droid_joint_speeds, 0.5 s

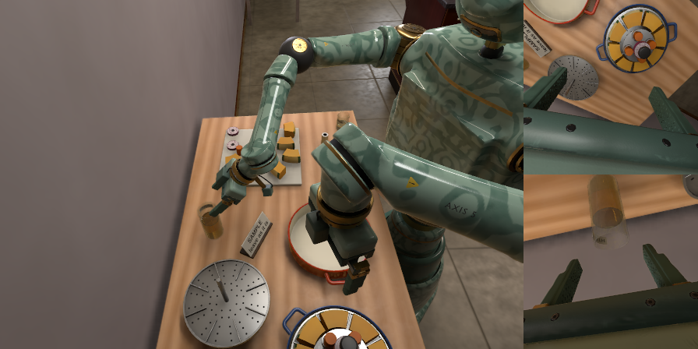R joints 103 11 -122 74 -137 70 -104, 657 -112 171, 62 -19 -76, 28 96 -1, 82. L joints 128 39 -108 85 155 -119 83, 497 243 393, 0 0 -100, 0 100 0, 110. Torso joints 399. Base. Camera 648 454 867, -15 -65 -75, -95 30 -7

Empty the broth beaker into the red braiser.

[-0.05, -0.03, -0.01, -0.05, -0.02, 0.00, 0.04, 0.25, 0.00, 0.00, 0.00, 0.00, 0.00, 0.00, 0.00, 0.00, 0.000, 0.000, 0.000, 0.000]
